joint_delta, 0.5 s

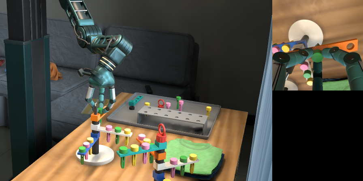R joints 40 47 54 -42 -98 -99, 442 -402 174, -3 0 -100, 62 79 -2, 18, tips 0 -18 152, 15 9 152, -14 8 152. Torso joints 699. Base. Camera 965 -1640 702, -28 90 -32, 95 31 5

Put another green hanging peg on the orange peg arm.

R500500488501509508486t500502499i498499499m502499499 B500500500
